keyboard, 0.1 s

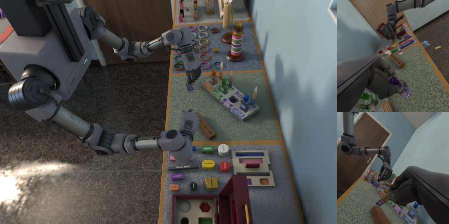R -16 941 743, 11 71 69, 22 -70 68, 0, tips 15 42 124, 21 52 125, 5 53 125, -12 43 56, -28 41 51. L 5 956 1003, 2 100 -9, -28 9 95, 14, tips 14 -31 124, 22 -61 126, 5 -59 125, -11 -53 122, -30 -54 110. Base. Camera 1083, -8 77 64, 99 11 0

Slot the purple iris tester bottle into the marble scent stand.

R> a6 r6 s20 k2 e6 j3 L> d14 r8 s5 q7 x13
